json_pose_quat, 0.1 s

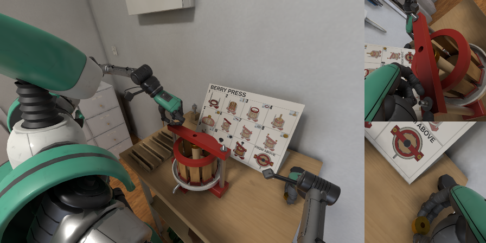R 590 -405 16, 0 0 -100, 94 35 0, 21, tips 15 29 124, 24 66 125, 7 64 125, -10 40 60, -21 40 55. L 429 9 212, 12 7 -99, -34 94 2, 16, tips 17 -25 107, 17 -68 108, 6 -44 74, -10 -40 66, -22 -39 59. Base. Camera 129 -460 580, 50 68 -54, 76 -64 -10
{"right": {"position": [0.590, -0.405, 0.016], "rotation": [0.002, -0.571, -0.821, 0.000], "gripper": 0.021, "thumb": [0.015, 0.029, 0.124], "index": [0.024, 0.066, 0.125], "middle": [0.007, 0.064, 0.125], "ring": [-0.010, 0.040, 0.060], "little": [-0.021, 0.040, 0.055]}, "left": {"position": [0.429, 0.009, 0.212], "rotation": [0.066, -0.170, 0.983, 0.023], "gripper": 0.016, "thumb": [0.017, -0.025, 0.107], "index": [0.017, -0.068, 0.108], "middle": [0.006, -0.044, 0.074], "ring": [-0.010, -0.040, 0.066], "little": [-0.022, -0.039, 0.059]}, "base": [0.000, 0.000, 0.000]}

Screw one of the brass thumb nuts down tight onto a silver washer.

{"right": {"position": [0.590, -0.404, 0.016], "gripper": 0.006, "thumb": [0.016, 0.041, 0.121], "index": [0.023, 0.059, 0.123], "middle": [0.006, 0.057, 0.123], "ring": [-0.010, 0.041, 0.057], "little": [-0.021, 0.041, 0.053]}, "left": {"position": [0.430, 0.008, 0.214], "ring": [-0.010, -0.040, 0.065], "little": [-0.021, -0.039, 0.059]}}
